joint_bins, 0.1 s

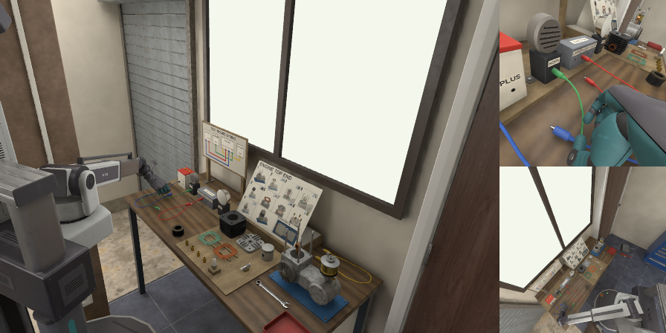R joints -22 71 227 138 80 -37, 736 122 795, 38 -6 -92, -22 -97 -2, 5, tips 17 30 104, 18 66 105, 6 36 87, -9 31 78, -18 32 70. Torso joints 706. Base. Camera -615 -978 1729, 84 35 -40, 40 -92 4

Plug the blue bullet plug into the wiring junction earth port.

128 127 137 127 130 130 15 128 128 128 128 128 128 128 128 128 128 128 128 128 128 128 128 128 128 128
